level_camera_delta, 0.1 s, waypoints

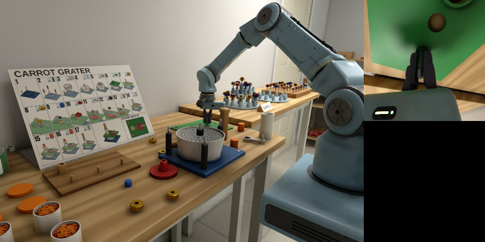R 112 297 1042, -1 100 -8, -98 0 19, 9. Camera 328, 0 28 96, 100 -2 0

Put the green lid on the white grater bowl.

R499458497499499500492
